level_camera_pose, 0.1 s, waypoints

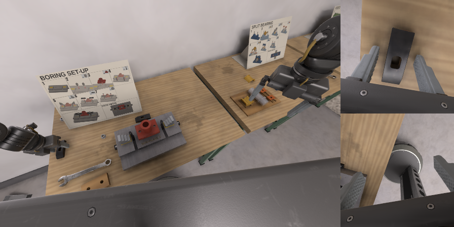R 337 326 255, 0 100 0, 84 0 -55, 110. L -563 620 205, -6 98 16, 94 0 33, 56. Base. Camera 639, 0 83 56, 100 0 0
R584582314500600500584500445110 L359655301494598516594500533056 B500500500

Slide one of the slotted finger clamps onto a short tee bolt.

R584581313500600501584500445110 L359656301495598516594499534056
